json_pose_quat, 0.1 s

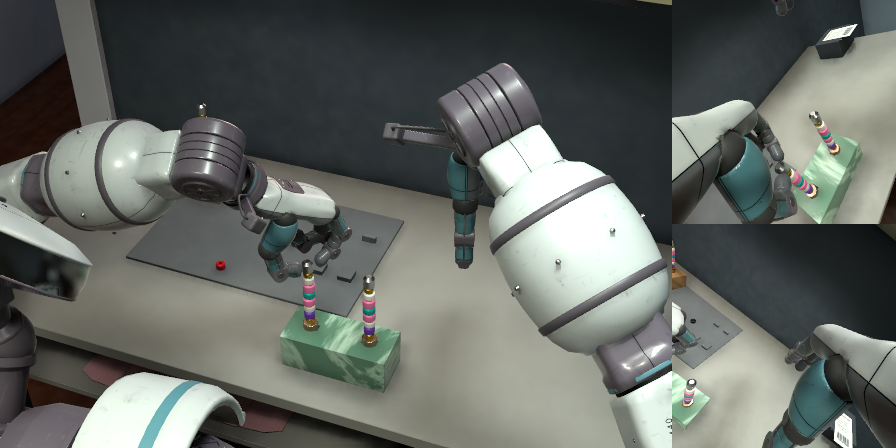R 590 -403 306, 0 0 -100, 100 0 0, 119, tips 21 -14 152, 30 130 154, 6 130 155. L 607 -176 163, 1 -1 -100, -77 64 -1, 9, tips 24 -37 133, 26 -79 135, 9 -54 92. Base. Camera -407 -519 1071, 76 22 -61, 26 -96 -3
{"right": {"position": [0.590, -0.403, 0.306], "rotation": [0.000, 0.707, 0.707, 0.000], "gripper": 0.119, "thumb": [0.021, -0.014, 0.152], "index": [0.030, 0.130, 0.154], "middle": [0.006, 0.130, 0.155]}, "left": {"position": [0.607, -0.176, 0.163], "rotation": [0.002, -0.426, 0.905, -0.007], "gripper": 0.009, "thumb": [0.024, -0.037, 0.133], "index": [0.026, -0.079, 0.135], "middle": [0.009, -0.054, 0.092]}, "base": [0.000, 0.000, 0.000]}

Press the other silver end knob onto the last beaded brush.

{"left": {"position": [0.607, -0.176, 0.168], "gripper": 0.013, "thumb": [0.024, -0.034, 0.133], "index": [0.026, -0.083, 0.135], "middle": [0.009, -0.055, 0.092]}}
